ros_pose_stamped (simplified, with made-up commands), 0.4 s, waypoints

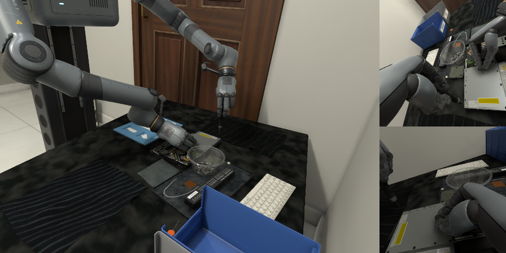R 473 162 533, 25 74 -63, 95 -32 1, 0, tips 18 39 123, 24 50 125, 6 44 72, -13 40 64. L 522 272 635, 7 1 -100, -55 83 -3, 8, tips 16 -34 123, 24 -57 124, 6 -59 124, -14 -43 56. Base. Camera 883 -468 960, -50 74 -44, 81 59 7
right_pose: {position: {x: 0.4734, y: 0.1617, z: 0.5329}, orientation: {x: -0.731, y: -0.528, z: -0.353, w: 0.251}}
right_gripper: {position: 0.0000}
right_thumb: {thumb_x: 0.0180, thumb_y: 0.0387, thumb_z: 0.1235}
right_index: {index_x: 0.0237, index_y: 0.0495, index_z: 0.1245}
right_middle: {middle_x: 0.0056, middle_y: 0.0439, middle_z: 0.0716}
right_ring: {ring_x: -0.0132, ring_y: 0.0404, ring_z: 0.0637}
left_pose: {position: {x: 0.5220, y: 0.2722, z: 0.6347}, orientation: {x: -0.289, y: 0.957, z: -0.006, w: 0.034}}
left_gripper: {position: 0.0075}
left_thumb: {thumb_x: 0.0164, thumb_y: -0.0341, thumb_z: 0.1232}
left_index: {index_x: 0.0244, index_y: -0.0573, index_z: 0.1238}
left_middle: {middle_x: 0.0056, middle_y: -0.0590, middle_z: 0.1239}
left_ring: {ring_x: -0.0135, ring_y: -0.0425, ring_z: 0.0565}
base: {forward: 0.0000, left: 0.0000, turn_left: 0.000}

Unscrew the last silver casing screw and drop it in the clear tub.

right_pose: {position: {x: 0.4731, y: 0.1615, z: 0.5300}, orientation: {x: -0.730, y: -0.527, z: -0.356, w: 0.252}}
right_thumb: {thumb_x: 0.0160, thumb_y: 0.0407, thumb_z: 0.1225}
right_index: {index_x: 0.0237, index_y: 0.0506, index_z: 0.1245}
right_middle: {middle_x: 0.0056, middle_y: 0.0440, middle_z: 0.0720}
right_ring: {ring_x: -0.0132, ring_y: 0.0404, ring_z: 0.0631}
left_pose: {position: {x: 0.5237, y: 0.2726, z: 0.6343}, orientation: {x: -0.212, y: 0.977, z: -0.011, w: 0.025}}
left_gripper: {position: 0.0000}
left_thumb: {thumb_x: 0.0218, thumb_y: -0.0692, thumb_z: 0.1061}
left_index: {index_x: 0.0230, index_y: -0.0390, index_z: 0.1152}
left_middle: {middle_x: 0.0056, middle_y: -0.0397, middle_z: 0.1134}
left_ring: {ring_x: -0.0134, ring_y: -0.0424, ring_z: 0.0566}
base: {forward: 0.0000, left: 0.0004, turn_left: 0.000}
